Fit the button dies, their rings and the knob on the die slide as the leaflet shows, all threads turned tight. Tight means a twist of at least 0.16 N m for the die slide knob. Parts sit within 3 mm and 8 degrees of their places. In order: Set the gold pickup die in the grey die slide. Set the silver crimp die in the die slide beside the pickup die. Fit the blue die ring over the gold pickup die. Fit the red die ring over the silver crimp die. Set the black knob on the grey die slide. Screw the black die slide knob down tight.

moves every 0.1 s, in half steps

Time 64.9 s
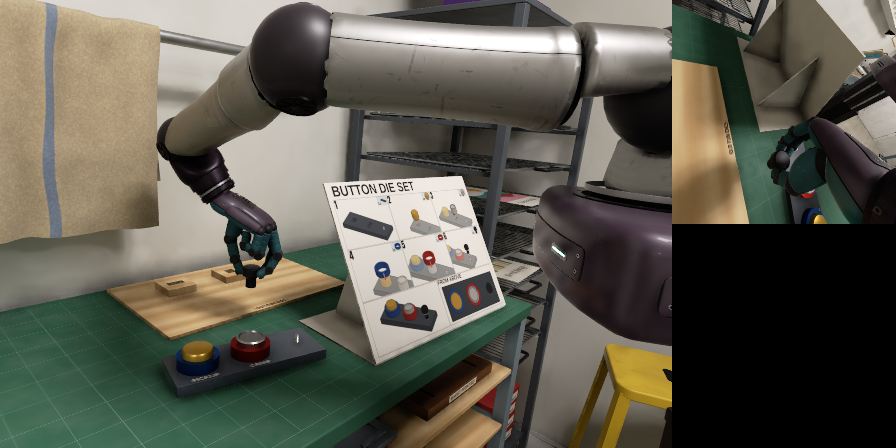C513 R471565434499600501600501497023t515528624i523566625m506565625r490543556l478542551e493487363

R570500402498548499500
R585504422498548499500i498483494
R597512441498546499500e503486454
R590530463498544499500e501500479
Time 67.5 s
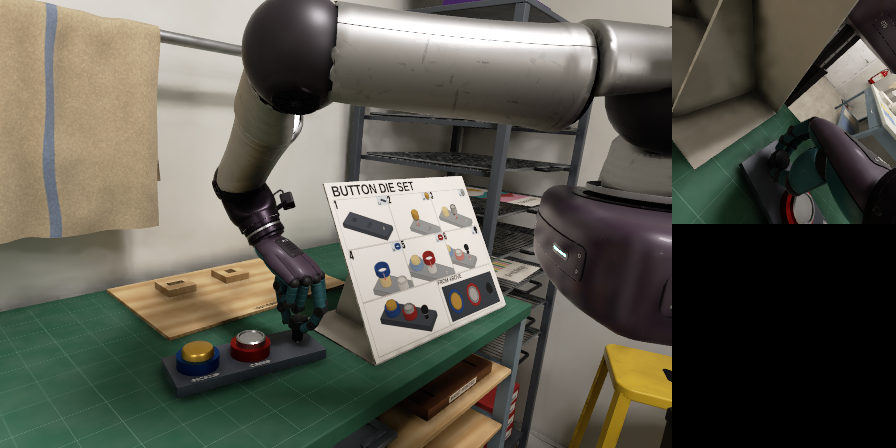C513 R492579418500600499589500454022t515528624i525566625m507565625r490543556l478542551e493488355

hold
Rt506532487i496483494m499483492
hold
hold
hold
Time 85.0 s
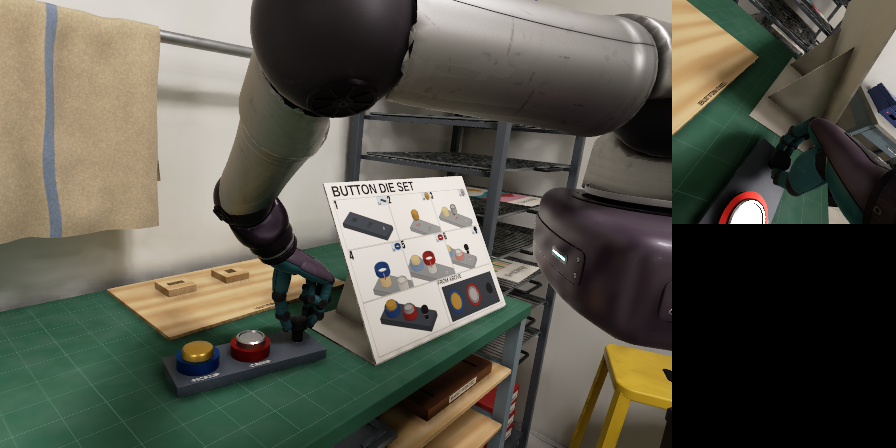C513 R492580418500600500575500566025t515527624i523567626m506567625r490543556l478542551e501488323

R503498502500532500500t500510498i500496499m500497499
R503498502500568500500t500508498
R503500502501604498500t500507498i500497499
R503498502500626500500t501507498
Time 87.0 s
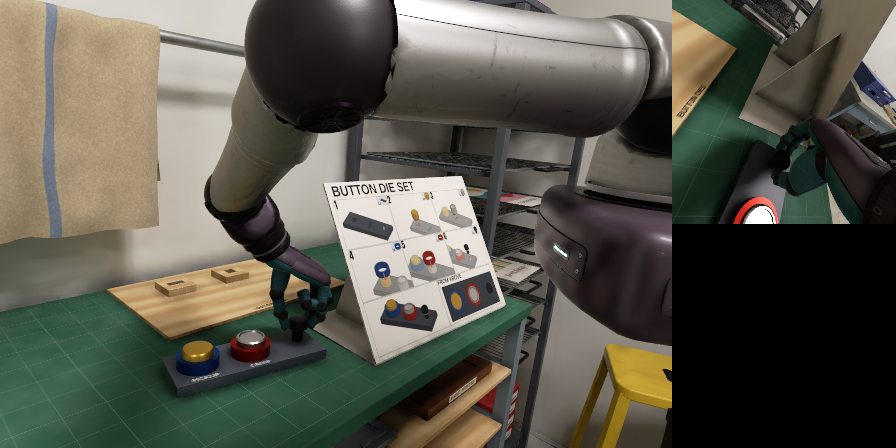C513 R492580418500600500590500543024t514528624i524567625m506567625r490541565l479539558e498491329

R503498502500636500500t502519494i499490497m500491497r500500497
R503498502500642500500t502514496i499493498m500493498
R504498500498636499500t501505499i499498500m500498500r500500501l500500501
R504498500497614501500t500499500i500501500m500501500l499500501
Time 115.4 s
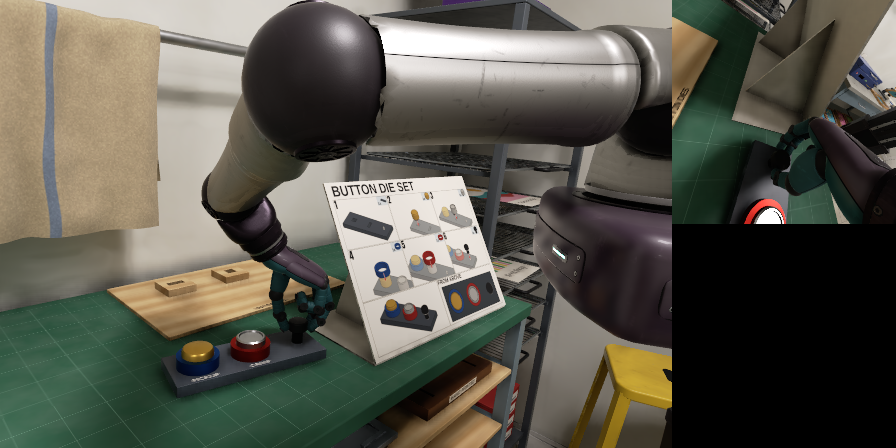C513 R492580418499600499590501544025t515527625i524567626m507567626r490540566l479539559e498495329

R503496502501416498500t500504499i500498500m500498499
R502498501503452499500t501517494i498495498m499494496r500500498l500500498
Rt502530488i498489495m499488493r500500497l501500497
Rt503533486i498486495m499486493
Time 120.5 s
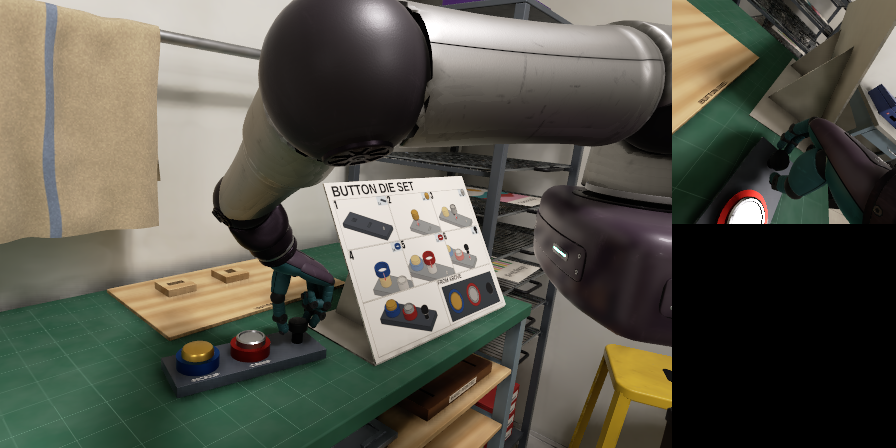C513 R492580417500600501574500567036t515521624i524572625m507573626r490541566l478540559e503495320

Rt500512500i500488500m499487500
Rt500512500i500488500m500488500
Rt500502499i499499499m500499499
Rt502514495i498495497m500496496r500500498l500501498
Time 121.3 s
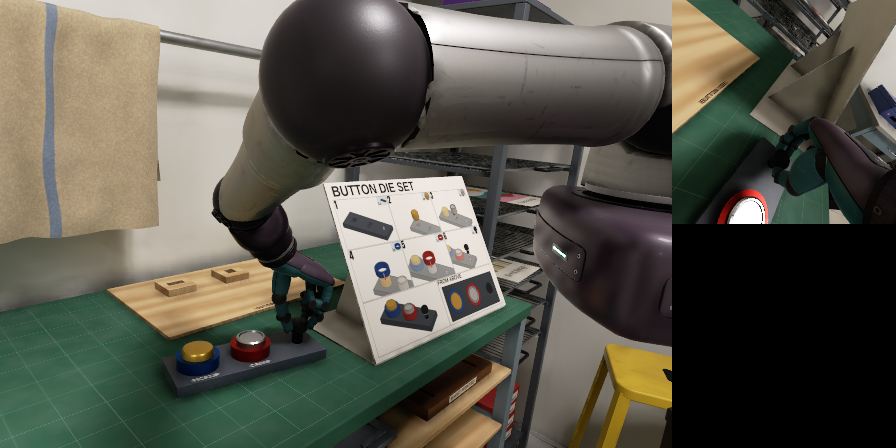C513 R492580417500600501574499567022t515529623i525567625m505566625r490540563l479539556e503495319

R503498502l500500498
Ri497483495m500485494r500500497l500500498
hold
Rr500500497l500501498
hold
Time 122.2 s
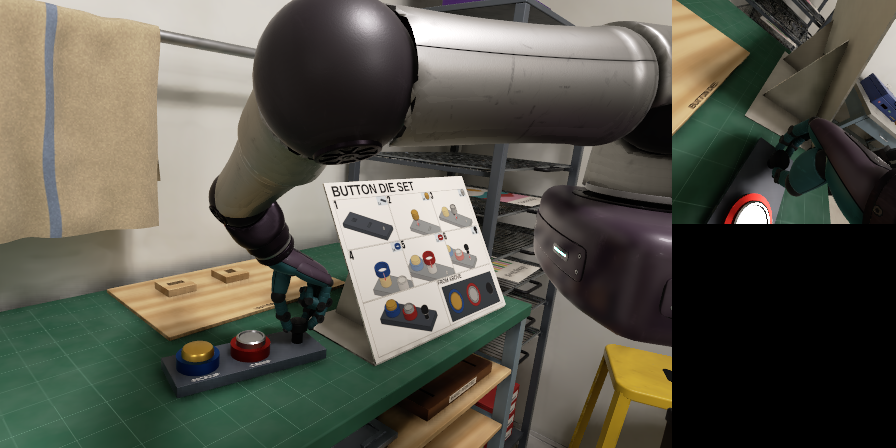C513 R492580417500600500582500557022t514529624i525566625m505565625r491541557l479541552e501495322

R502500504498564499500t504530488r499501499l500501499e477510559
R502500504498568499500
R502500504500570500500
R503500502500572500500r500502499
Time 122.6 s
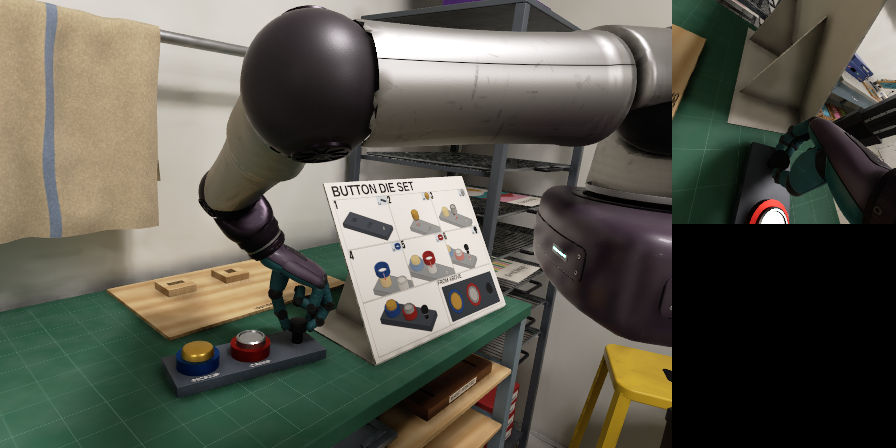C513 R492580418500600500597500524022t514529624i524566625m505566625r490541557l478542551e498496331

R503500502500572500500
R503500502500572500500e483496572
R503500502497572501500
R502500501497570501500
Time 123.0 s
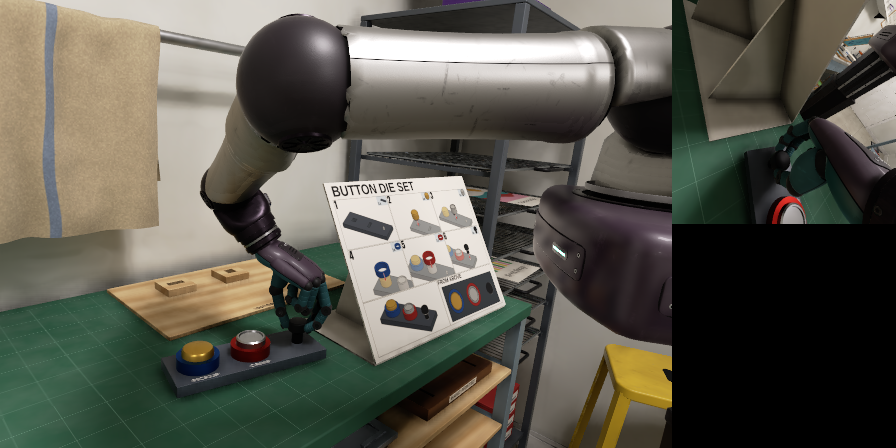C513 R492580418500600500599500485021t511529623i525565625m506566625r490543556l478542551e495495342

R503500499497558501500t509531488e492498554
R503500499500544500500
R501500498500532500500
R501500498500526500500t512531488m500484493
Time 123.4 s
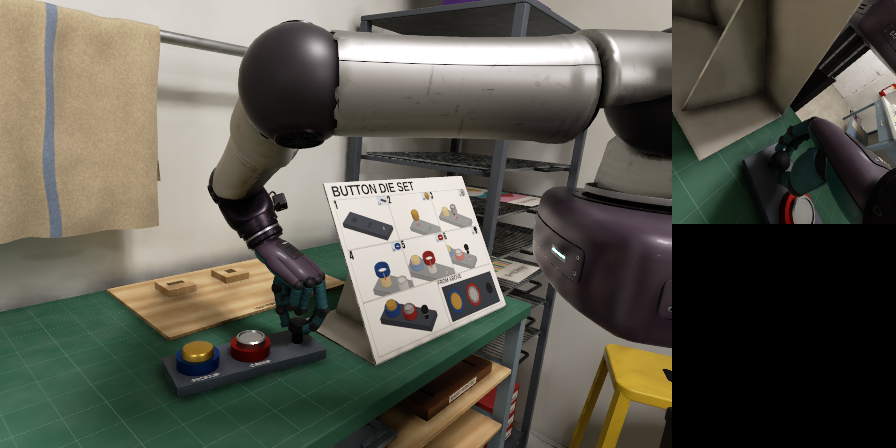C513 R492580418500600500592500462021t509529623i525564625m506566625r490543556l478542551e494495349

R501500498499524502500
R501500498499524502500t513531487
R501500498499524502500
R502498501500494500500t514531487
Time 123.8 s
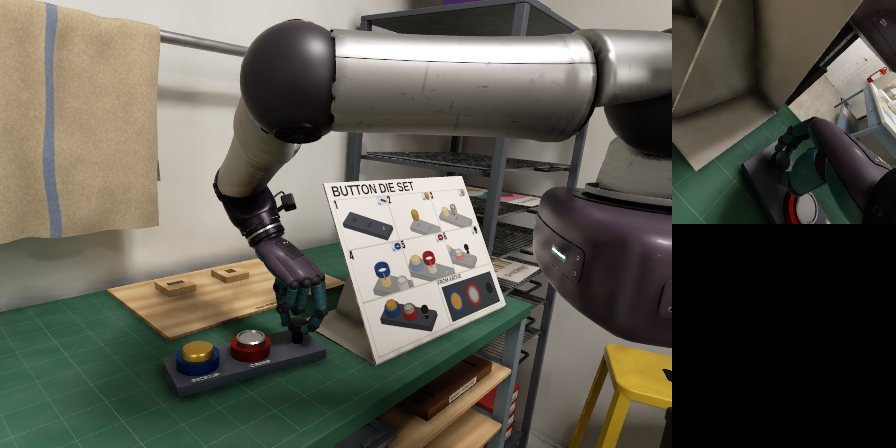C513 R492580418500600500587500451021t509529623i526564625m507567625r490543556l478542551e493494353

hold
Rt515531487i495485494m499483493
hold
hold
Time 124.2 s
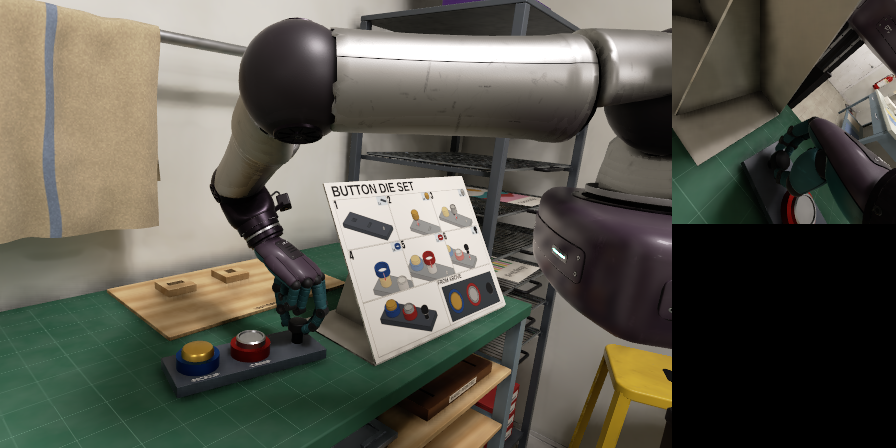C513 R492580418500600500591500458021t511529623i524565625m506566625r490543556l478542551e493494351

R503500499t509518495i498491498m499490497
Rt501502500i501499500m500499500
Rt500498500i501502500m500502500
Rt500496500i500504500m501504500
R502500501t502491500i500509500m500509500r500499502l500499501
Rt504491500i499510500m500509500r500497503l500498504
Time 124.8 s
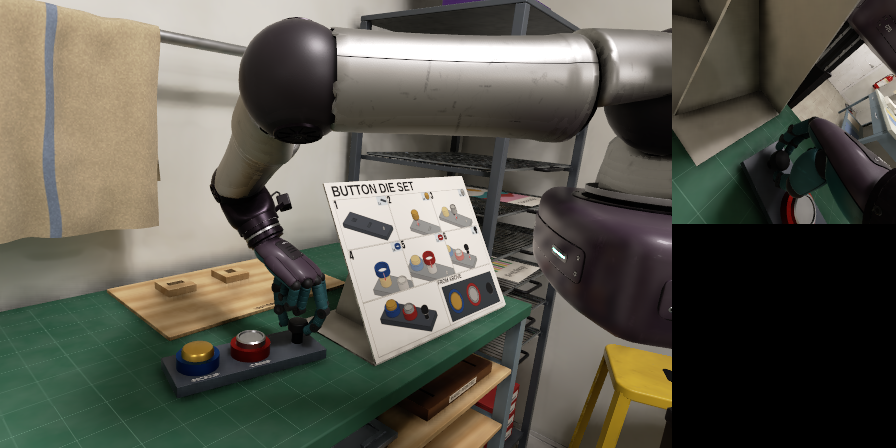C513 R492580418500600500591500458031t511524624i525569625m506571626r490543556l478542551e493494351

Rt503494500i499506500m500504500r500498506l501497504
Rt502499500i499501500r500499504l501499505
R502492501t501499501i499501500m500500499r500500503
R502476501m500501500r500500502l500500503
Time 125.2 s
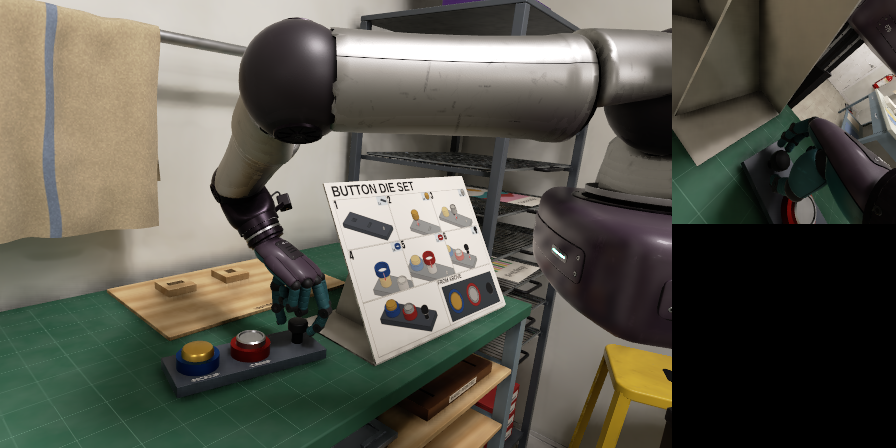C513 R492580418500600500591500457042t514518624i524575625m506575625r490541562l479539556e493494351

R503456499t501489500i499510500m500510500r500500502e501478487
R506432499t501481500i500519500m500519500r500500502l500500502e500468481
R509416496r500500502
R517404492r500500502
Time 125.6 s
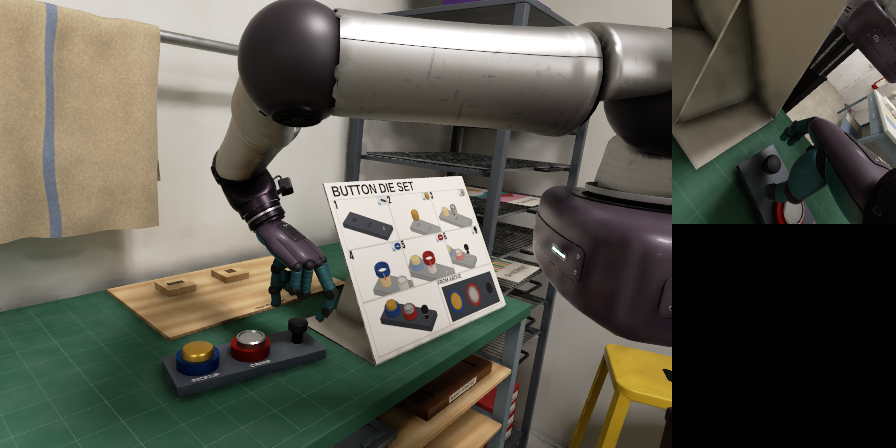C513 R492571418500600500591500458075t515502625i524592626m506592625r490540564l478539559e493489349

R526400486m500503500r500500502
R535402479e511442457
R541406476e513450454
R545414474500500500500e515452455
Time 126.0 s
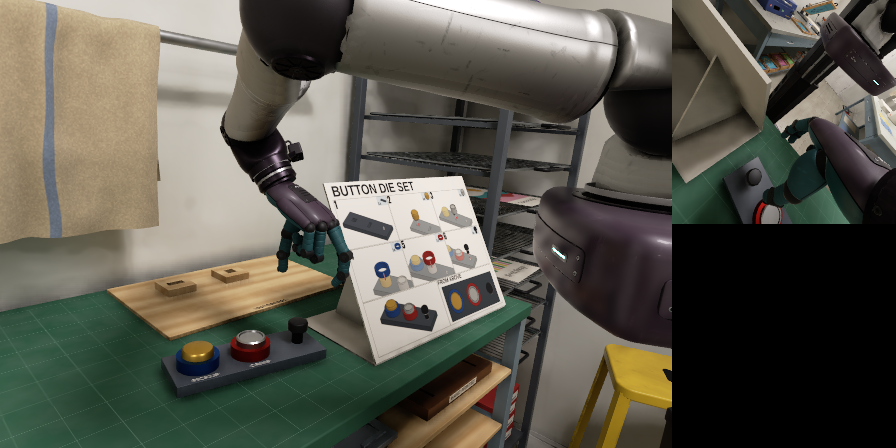C513 R497556415500600500591500458081t515499625i524595625m506595625r490540566l478539559e495480343

R541428476e515454462
R533444481e513454475
R525464487e510462488
hold
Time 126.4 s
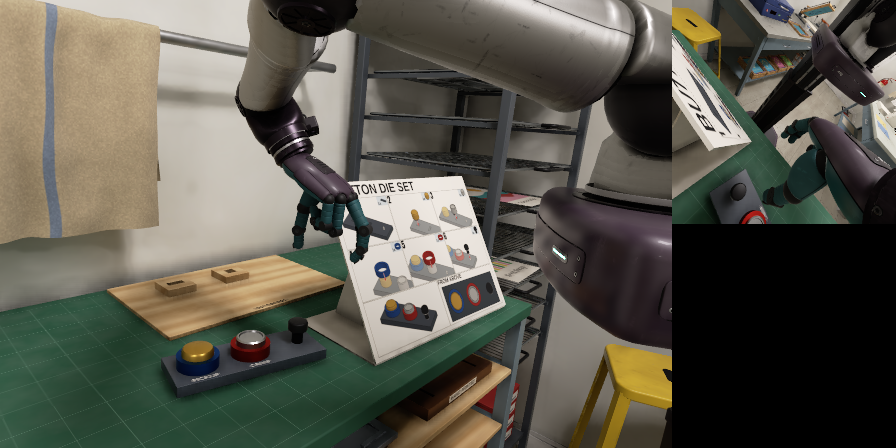C513 R502546412499600500591501458081t515499625i524595625m506595625r490540566l478539559e497473338

R508490498
hold
hold
hold
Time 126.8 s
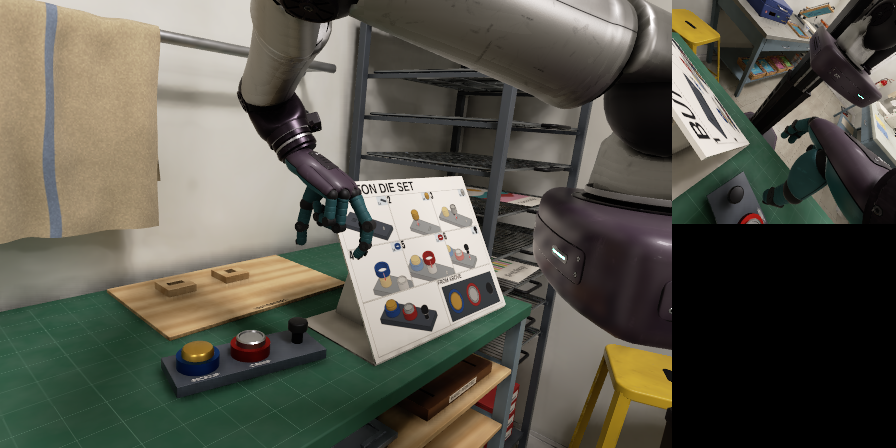C513 R503545411500600500591500458081t515499625i524595625m506595625r490540566l478539559e497471338

hold
hold
hold
hold
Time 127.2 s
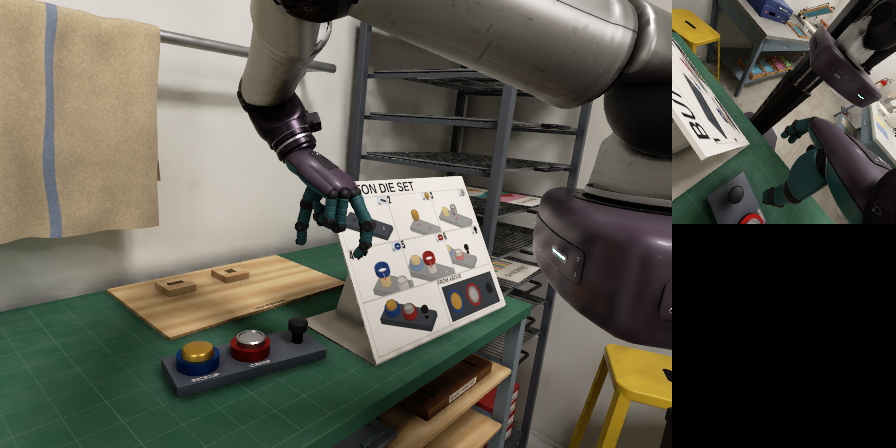C513 R503545411500600500591500458081t515499625i524595625m506595625r490540566l478539559e497471338

hold
hold
hold
hold
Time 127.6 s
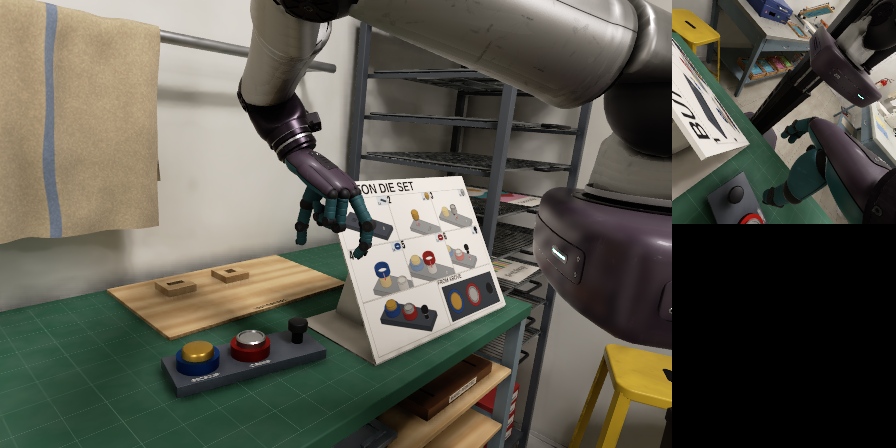C513 R503545411500600500591500458081t515499625i524595625m506595625r490540566l478539559e497471338

done
